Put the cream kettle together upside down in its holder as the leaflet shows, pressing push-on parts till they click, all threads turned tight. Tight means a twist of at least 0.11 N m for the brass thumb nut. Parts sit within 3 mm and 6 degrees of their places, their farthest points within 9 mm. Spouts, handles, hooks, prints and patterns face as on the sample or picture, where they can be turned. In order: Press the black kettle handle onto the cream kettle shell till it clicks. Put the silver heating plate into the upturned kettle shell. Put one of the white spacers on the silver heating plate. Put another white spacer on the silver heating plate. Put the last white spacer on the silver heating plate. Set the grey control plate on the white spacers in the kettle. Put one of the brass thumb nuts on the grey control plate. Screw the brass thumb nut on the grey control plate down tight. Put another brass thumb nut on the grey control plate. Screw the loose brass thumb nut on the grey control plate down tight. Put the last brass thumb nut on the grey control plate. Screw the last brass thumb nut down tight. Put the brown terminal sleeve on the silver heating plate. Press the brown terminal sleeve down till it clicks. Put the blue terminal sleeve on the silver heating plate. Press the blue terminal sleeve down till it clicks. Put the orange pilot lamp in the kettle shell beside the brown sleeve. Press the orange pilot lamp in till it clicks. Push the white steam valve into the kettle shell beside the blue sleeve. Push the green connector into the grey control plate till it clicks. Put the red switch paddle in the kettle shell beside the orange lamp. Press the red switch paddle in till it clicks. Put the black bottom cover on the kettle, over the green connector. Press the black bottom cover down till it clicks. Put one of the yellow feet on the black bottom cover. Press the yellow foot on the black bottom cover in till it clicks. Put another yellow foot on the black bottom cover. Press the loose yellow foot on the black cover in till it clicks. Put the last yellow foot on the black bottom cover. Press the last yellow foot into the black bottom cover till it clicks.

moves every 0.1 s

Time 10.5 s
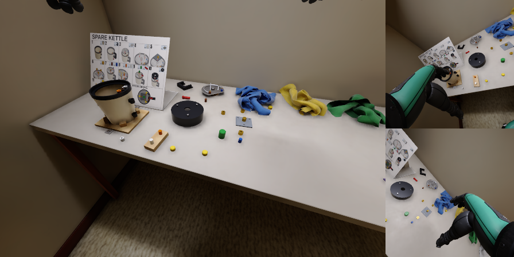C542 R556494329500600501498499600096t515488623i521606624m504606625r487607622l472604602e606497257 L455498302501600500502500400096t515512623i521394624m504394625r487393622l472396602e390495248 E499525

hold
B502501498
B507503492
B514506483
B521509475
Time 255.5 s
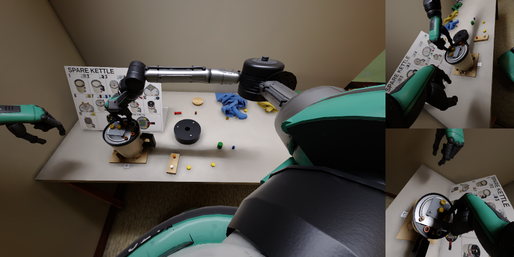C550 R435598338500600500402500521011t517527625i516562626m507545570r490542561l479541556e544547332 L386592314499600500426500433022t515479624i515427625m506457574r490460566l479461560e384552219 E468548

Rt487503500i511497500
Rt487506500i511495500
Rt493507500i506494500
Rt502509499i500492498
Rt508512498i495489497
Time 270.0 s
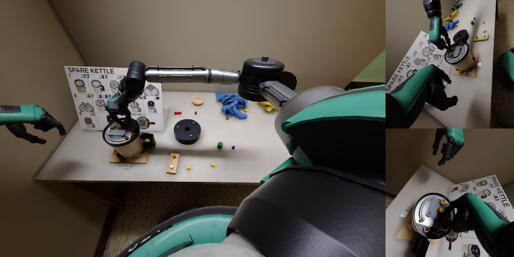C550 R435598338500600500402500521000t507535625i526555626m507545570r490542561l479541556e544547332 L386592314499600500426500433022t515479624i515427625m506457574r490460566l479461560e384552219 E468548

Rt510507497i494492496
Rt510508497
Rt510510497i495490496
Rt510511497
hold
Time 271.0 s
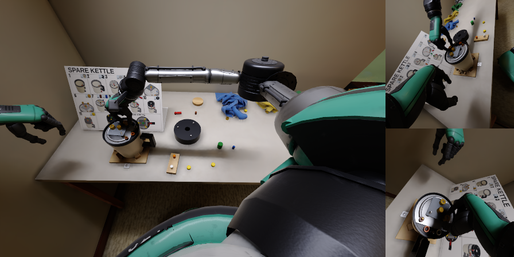C550 R435598338500600500402500521011t517527624i517562626m507545570r490542561l479541556e544547332 L386592314499600500426500433022t515479624i515427625m506457574r490460566l479461560e384552219 E468548

Rt489502500i511499500
Rt487505500i512495500
Rt492507500i507493500
Rt499509499i500492499
Rt506511498i495489497
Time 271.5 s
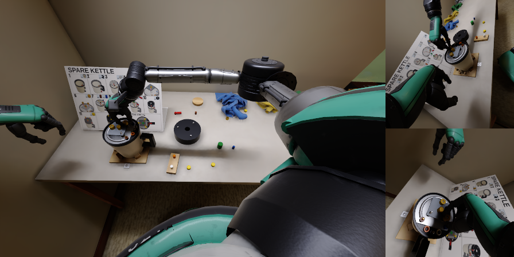C550 R435598338500600500402500521002t504533625i528555626m507545570r490542561l479541556e544547332 L386592314499600500426500433022t515479624i515427625m506457574r490460566l479461560e384552219 E468548

Rt509512498i493488496
Rt509507499i495491497
Rt509507499
Rt510507499i496492497
Rt510508498i495492496
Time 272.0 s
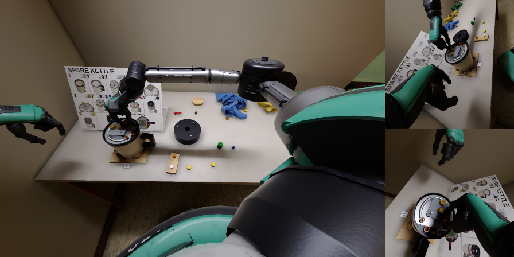C550 R435598338500600500402499521001t507534625i525555626m507545570r490542561l479541556e544547332 L386592314499600500426500433022t515479624i515427625m506457574r490460566l479461560e384552219 E468548

Rt510508497i494491496
Rt511509497
Ri496490496
Rt510512496
hold
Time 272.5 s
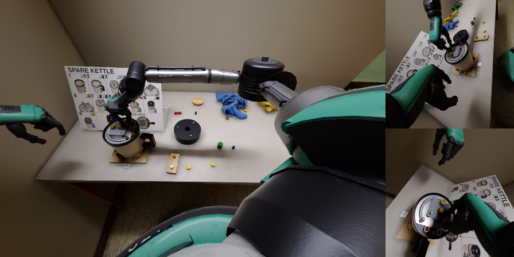C550 R435598338500600500402500521006t515531625i517558626m507545570r490542561l479541556e544547332 L386592314499600500426500433022t515479624i515427625m506457574r490460566l479461560e384552219 E468548

Rt504499500i498501500
Rt502496500i498504500
Rt501496500i499504500
Rt496497500i503503500
Rt491500500i509500500
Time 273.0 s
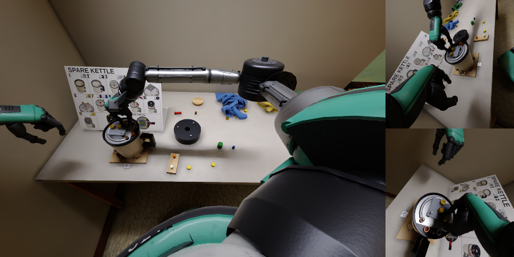C550 R435598338500600500402500521012t515527625i518562626m507545570r490542561l479541556e544547332 L386592314499600500426500433022t515479624i515427625m506457574r490460566l479461560e384552219 E468548

Rt487504500i512496500
Rt489506500i510494500
Rt497508499i504493499
Rt504510499i497490498
Rt509513498i494488496
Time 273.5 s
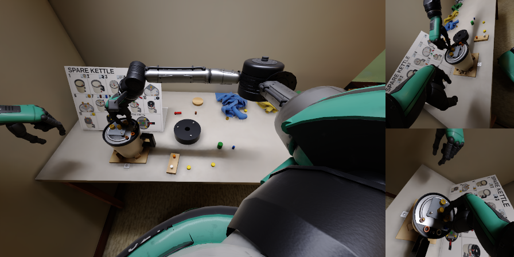C550 R435598338500600500402500521000t506536624i527554626m507545570r490542561l479541556e544547332 L386592314499600500426500433022t515479624i515427625m506457574r490460566l479461560e384552219 E468548

Rt509507499i494491497
Rt509507499
hold
Rt510507498i496492496
Rt510508497i495491496
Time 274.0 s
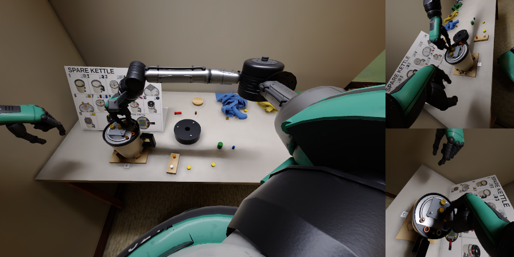C550 R435598338500600500402500521001t508534625i524556626m507545570r490542561l479541556e544547332 L386592314499600500426500433022t515479624i515427625m506457574r490460566l479461560e384552219 E468548

Rt511508497i495491496
Rt510510497i495490496
Rt509511497
Rt508512496i498489496
Rt504500500i498500500
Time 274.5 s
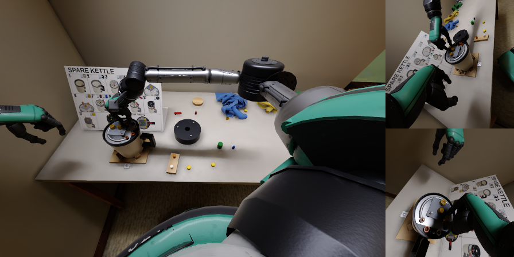C550 R435598338500600500402500521006t515531625i517558626m507545570r490542561l479541556e544547332 L386592314499600500426500433022t515479624i515427625m506457574r490460566l479461560e384552219 E468548

Rt503497500i498503500
Rt502496500i499504500
Rt499497499i502503499
Rt493499500i507501500
Rt488503500i511498500
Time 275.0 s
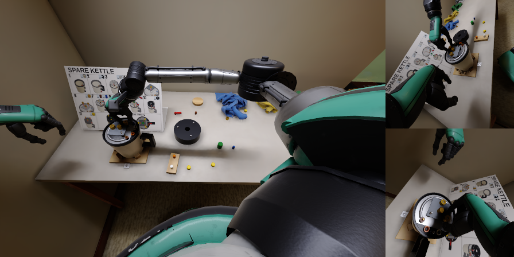C550 R435598338500600500402500521011t513527625i520562626m507545570r490542561l479541556e544547332 L386592314499600500426500433022t515479624i515427625m506457574r490460566l479461560e384552219 E468548

Rt487506500i511495500
Rt493507500i506493500
Rt501509499i500491498
Rt508512498i495489497
Rt509512498i494489496
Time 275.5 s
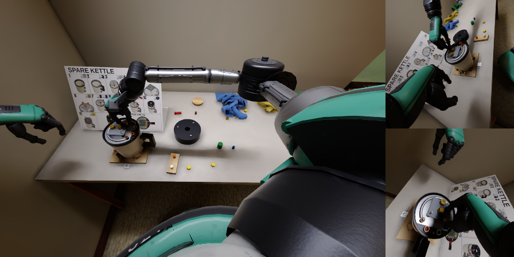C550 R435598338500600500402500521000t506536624i527554626m507545570r490542561l479541556e544547332 L386592314499600500426500433022t515479624i515427625m506457574r490460566l479461560e384552219 E468548

Rt509506499i495492497
Rt509506499i495492497
Rt510507498i495492497
Rt510507498i495492497
Rt510508497i495491496
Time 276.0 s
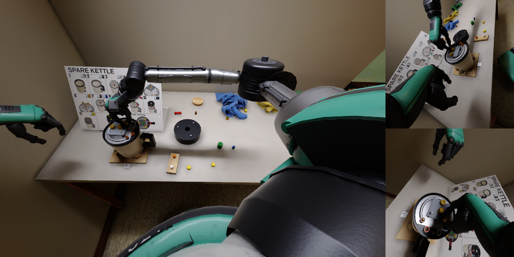C550 R435598338500600500402500521003t509533625i523556626m507545570r490542561l479541556e544547332 L386592314499600500426500433022t515479624i515427625m506457574r490460566l479461560e384552219 E468548

Rt511509497
Rt510511497i496490496
Rt509512497
hold
Rt504499500i499502500
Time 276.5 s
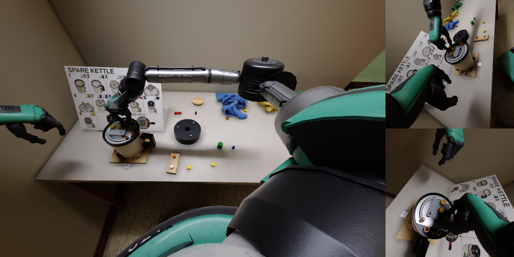C550 R435598338500600500402500521006t516531625i516558626m507545570r490542561l479541556e544547332 L386592314499600500426500433022t515479624i515427625m506457574r490460566l479461560e384552219 E468548

Rt503496500i499505500
Rt501496500i500504500
Rt495497500i505502500
Rt489501500i510499500
Rt487505500i512495500
